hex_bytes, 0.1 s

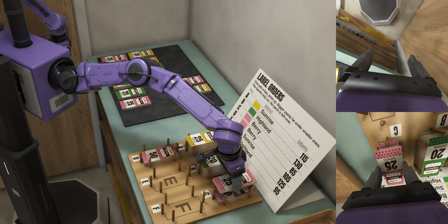R 202 887 788, 17 98 6, -33 0 94, 57. L -493 896 1523, 0 100 0, -64 0 77, 94. Base. Camera 1831, 0 62 79, 100 0 0

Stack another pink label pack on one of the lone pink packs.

8167FF858800800800806800800800800800800000800800800
